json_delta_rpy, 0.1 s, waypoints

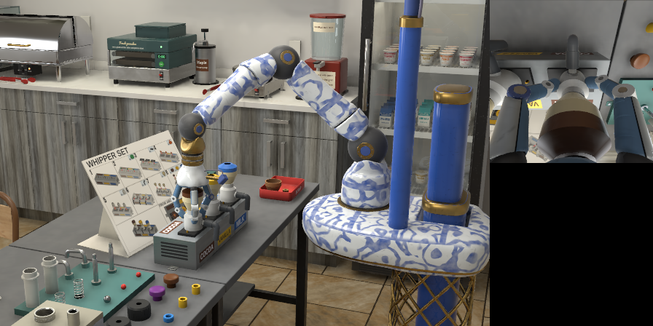R 482 275 131, 1 1 -100, 50 86 1, 43, tips 0 -28 146, 28 15 146, -24 15 146. Base. Camera -308 1913 818, 35 -89 -28, -93 -36 0

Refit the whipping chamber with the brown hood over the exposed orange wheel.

{"arm": {"position": {"x": -0.5, "y": -1.2, "z": 3.2}, "rotation": {"roll": -0.2, "pitch": 0.4, "yaw": -0.9}, "grip": 0.20, "thumb": {"thumb_x": 0.0, "thumb_y": 19.1, "thumb_z": -7.7}, "index": {"index_x": -28.1, "index_y": -15.7, "index_z": -13.2}, "middle": {"middle_x": 25.9, "middle_y": -15.3, "middle_z": -13.6}}, "base": {"forward": 0.0, "left": 0.4, "turn_left": 0.0}}
